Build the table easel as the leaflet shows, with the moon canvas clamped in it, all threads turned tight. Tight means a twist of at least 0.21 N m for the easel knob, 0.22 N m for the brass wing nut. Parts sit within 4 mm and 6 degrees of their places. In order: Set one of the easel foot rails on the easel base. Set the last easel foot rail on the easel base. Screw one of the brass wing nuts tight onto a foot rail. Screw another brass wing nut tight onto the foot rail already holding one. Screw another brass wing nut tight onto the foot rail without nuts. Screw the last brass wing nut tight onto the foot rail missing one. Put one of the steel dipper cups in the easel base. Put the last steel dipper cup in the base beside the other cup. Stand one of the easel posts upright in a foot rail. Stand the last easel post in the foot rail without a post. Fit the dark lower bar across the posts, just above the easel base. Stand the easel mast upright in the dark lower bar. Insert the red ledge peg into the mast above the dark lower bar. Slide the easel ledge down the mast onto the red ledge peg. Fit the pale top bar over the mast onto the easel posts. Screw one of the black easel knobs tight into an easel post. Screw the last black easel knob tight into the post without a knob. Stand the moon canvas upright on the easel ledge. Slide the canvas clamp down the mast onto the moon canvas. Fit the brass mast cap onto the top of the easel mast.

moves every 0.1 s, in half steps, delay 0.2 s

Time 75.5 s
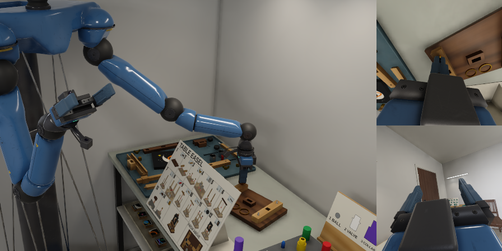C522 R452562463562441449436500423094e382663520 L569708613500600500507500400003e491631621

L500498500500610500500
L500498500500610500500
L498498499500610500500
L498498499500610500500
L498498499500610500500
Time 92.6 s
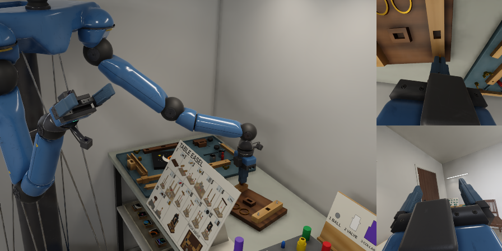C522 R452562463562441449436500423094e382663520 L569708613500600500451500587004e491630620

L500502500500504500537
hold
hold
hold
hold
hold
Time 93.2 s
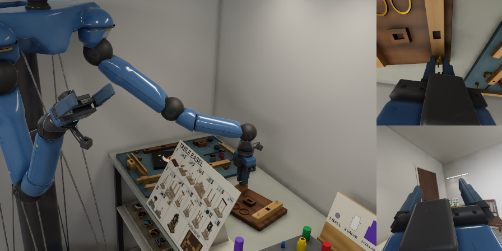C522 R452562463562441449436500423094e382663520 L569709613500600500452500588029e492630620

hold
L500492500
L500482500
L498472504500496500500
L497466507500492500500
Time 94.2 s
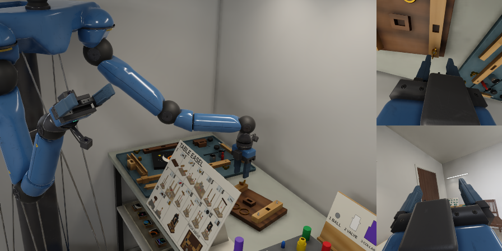C522 R452562462562441449436500423094e382663520 L567702618500600500431500573040e488635623

L484512567500408500500
L482512566500406500500
L484510567500406500500
L483510569500406500500
L483510569500406500500
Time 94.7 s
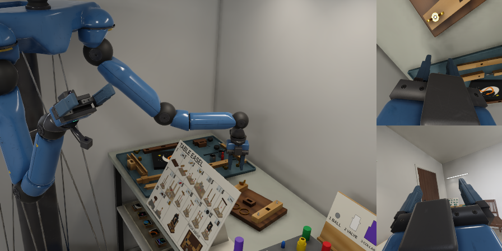C522 R452562463562441449436500423094e382663520 L563705637500600500400500494040e484640631

L482512566500406500500
L482512566502406501500
L485510563502412501500
L486508557500420500500
L490512544500438500500
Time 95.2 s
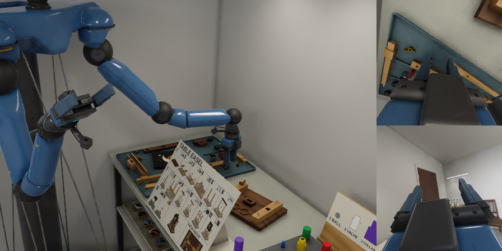C522 R452562463562441449436500423094e382663520 L558708656500600500443500418040e480642639

L492516527500460500500
L496516514500480500500
L498518504
L500510500
hold
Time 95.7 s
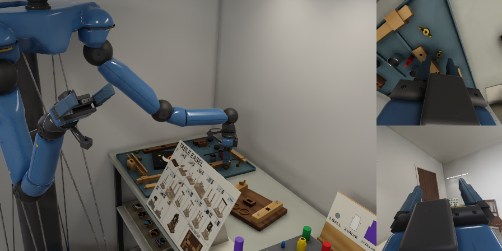C522 R452562463562441449436500423094e382663520 L556712664500600500481500402040e480642644

L500500500
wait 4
L498500499500500500474
hold
hold
hold
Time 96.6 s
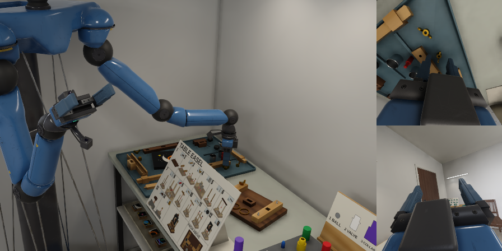C522 R452562463562441449436500423094e382663520 L556714664500600500481500402040e480641644

hold
hold
L500502500
L500510500
L501520503501498498500
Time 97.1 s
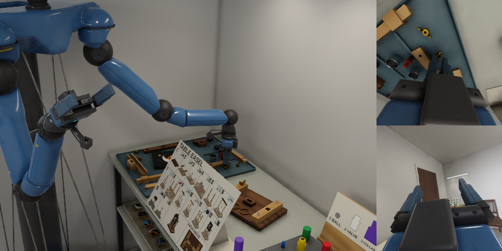C522 R452562463562441449436500423094e382663520 L556714664500600500481500402014e480641644

L501524503
L500520500
hold
hold
hold
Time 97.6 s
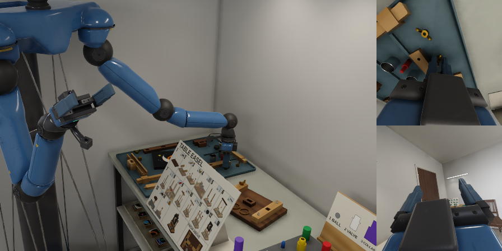C522 R452562463562441449436500423094e382663520 L556719664500600500482500402014e481640644

L500500500
hold
hold
L500500500500500500486
hold
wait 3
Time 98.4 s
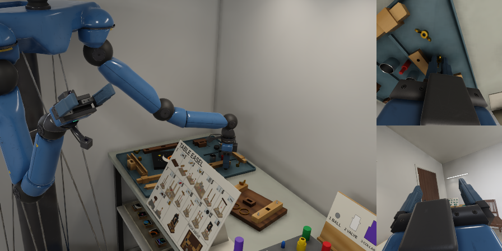C522 R452562463562441449436500423094e382663520 L556719664501600500482500402014e481640644

hold
L499496502
L499484502
L500476500
L500474500
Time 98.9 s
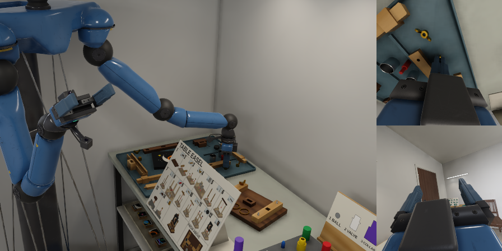C522 R452562463562441449436500423094e382663520 L556719664501600500482500402003e481640644

L498478499
hold
L500498500
hold
hold
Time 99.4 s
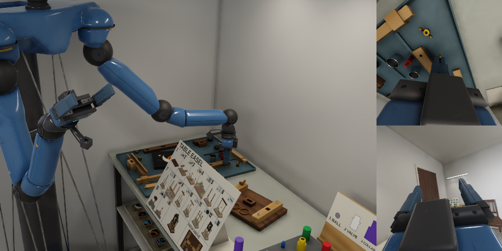C522 R452562463562441449436500423094e382663520 L556713664501600500482500402003e479642644

R500498500 L500498500
R498488499e500488500 L500488500e500488500
R498472499e499472502 L500472500e500472500
R497458501e500460500 L498458499e500460500
R499450502e506456496 L498448499e498458499
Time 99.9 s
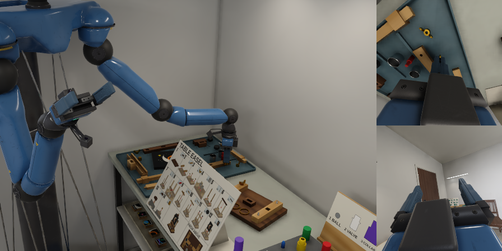C522 R452560463562441449436500423094e382662520 L556712664501600500482500402003e480641644

R500448500e508456492 L498448499e498460499
R500454500e503458497 L500454500e500460500
R500460500e500460500 L500460500e502458501
R500462500e497460501 L500460500e502458501
R498462499e497460503 L499460502e502458501
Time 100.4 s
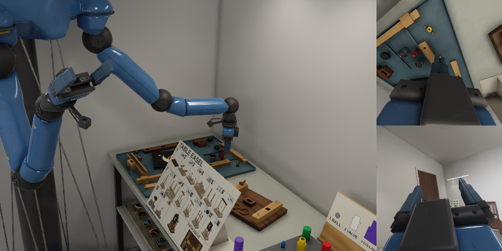C522 R452546463562441449436500423094e384651519 L556698664501600500482500402003e479630644

R497468501e490462507 L499468502e502456501
R497484501e490476509 L500484500e503470499
R500496500
hold
hold
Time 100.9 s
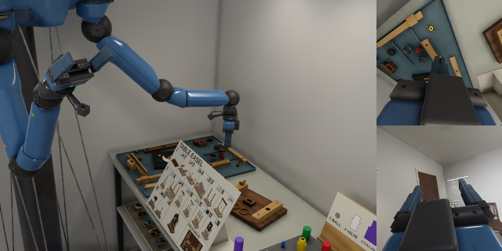C522 R452539463562441449436500423094e382641520 L556691664500600500482500402003e480619644

hold
L497500486500494500500
L493502466500486500500
L489508436500474500500
L487510409500462500500
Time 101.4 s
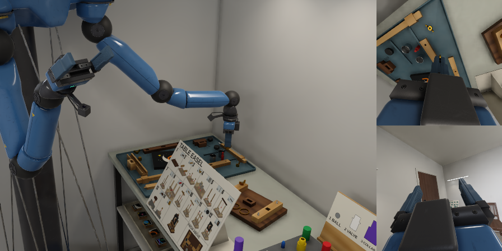C522 R452539463562441449436500423094e382641520 L556691662501600500485500401003e479620643

L485514389500454500500
L483516379500450500500
L482516376499448502500
L484514377499448502500
L484514377500448500500
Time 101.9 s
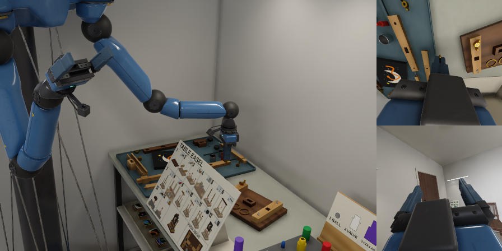C522 R452539462562441449436500423094e382641520 L553694637500600501520501402003e473626632

L484516377498448499500
L485516384498452499500
L486514398500458500500
L489514425500468500500
L493518456498480499500
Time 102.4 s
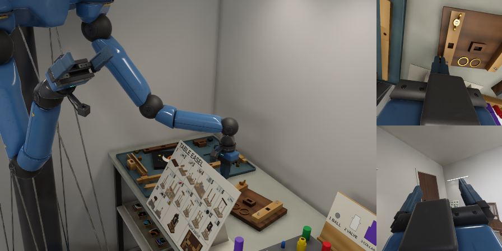C522 R452539463562441449436500423094e382641520 L548699601500600501567501425003e471627618

L497518481498490499500
L500516496
L500508500
hold
hold
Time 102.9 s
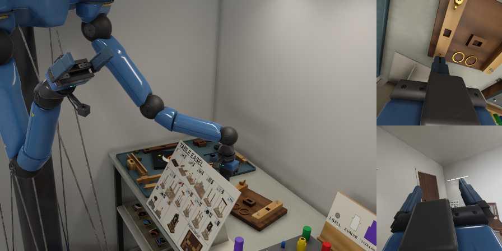C522 R452539463562441449436500423094e382641520 L546704592499600500576501435003e472626613

hold
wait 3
L501500503
L501502503
L502502501
L502504501
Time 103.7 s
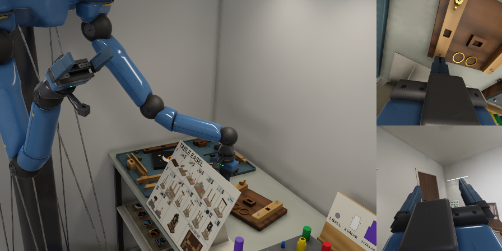C522 R452539463562441449436500423094e382641520 L547704592500600500576500435003e472626613

L500506500
L499508502
L500508500
L500508500
L498506499
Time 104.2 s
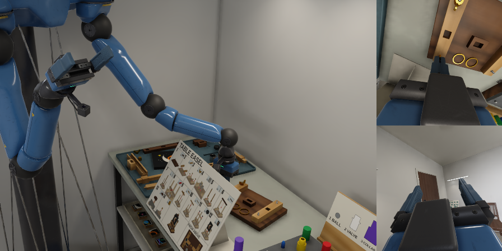C522 R452539463562441449436500423094e382641520 L547706593500600500576500435003e473625613

L498506499
L497506501
L499504502
hold
hold
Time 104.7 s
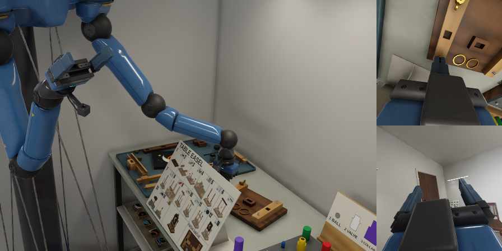C522 R452539463562441449436500423094e382641520 L547707592500600500576500435003e474624613

hold
L500504500500544500500
L499504502500590500500
L499504502500606500500
L499502502500608500500
L499502502500608500500
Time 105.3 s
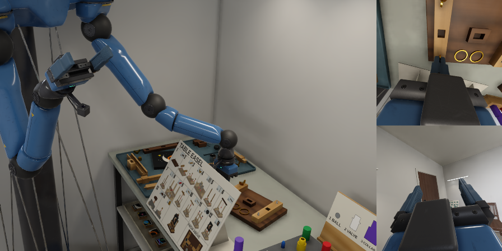C522 R452539463562441449436500423094e382641520 L547707592500600500551500414003e473625613

L499502502502608501500
L499502502502608501500
L499502502500606500500
L499502502500606500500
L501502503500606500500
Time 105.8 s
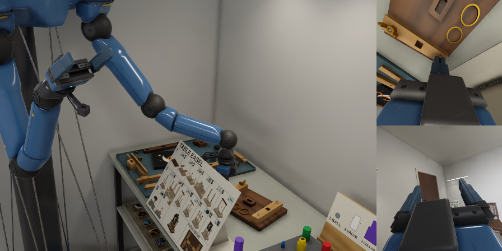C522 R452539462562441449436500423094e382641520 L547707592500600500462500407003e473625613

L501502503500606500500
L501502503500606500500
L501502503500608500500
L501502503500608500500
L501502503500606500500
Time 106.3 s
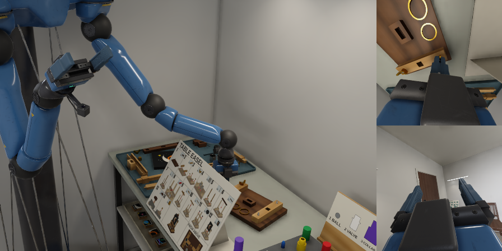C522 R452539462562441449436500423094e382641520 L547708592500600500400500493003e473625613

L501502503500606500500
L501502503500606500500
L501502503500606500500
L501502503500606500500
L502502501500598500500
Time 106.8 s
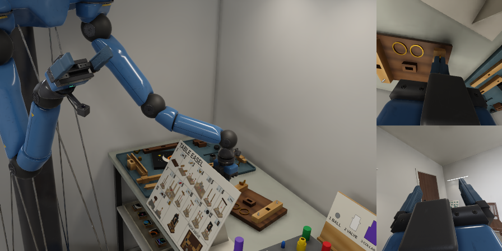C522 R452539462562441449436500423094e382641520 L547708592500600500442500581003e473625613

L502502501500562500500
hold
hold
L501502503500500500500
hold
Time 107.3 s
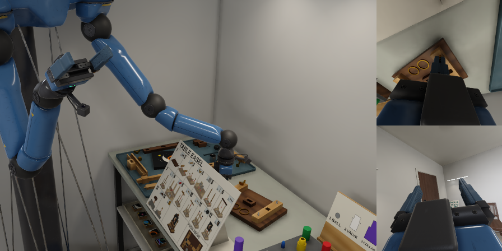C522 R452539463562441449436500423094e382641520 L547708592500600500506500600003e474624613

hold
L500500500500500500500
hold
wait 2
L500500500500500500537
hold
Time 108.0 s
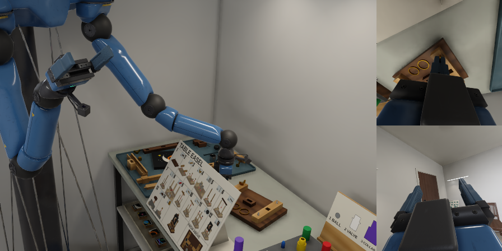C522 R452539463562441449436500423094e382641520 L547708592500600500507500600003e473625613

hold
hold
hold
hold
hold
hold
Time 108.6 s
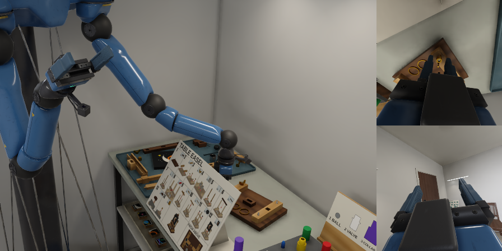C522 R452539463562441449436500423094e382641520 L547708592500600500507500600038e473625613

L500500500500496500500
L501500503500460500500
L501500503500418500500
L502500501500396500500
L500500500500390500500
L499498502500390500500
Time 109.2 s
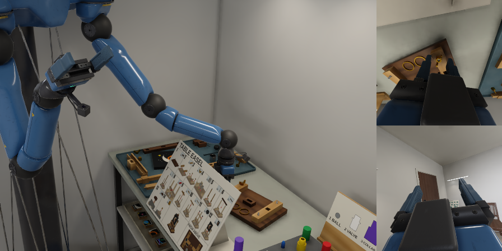C522 R452539463562441449436500423094e382641520 L547708593500600499476501597040e473625613

L497498501500392500500
L498500499502390501500
L500500500502390501500
L500498500501392498500
L500500500501390498500
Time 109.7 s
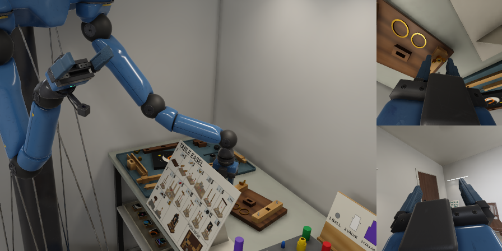C522 R452539463562441449436500423094e382641520 L547708593500600500404500527040e473625613

L498500499500390500500
L500498500500390500500
L499500502500390500500
L500500500500390500500
L500500500500392500500
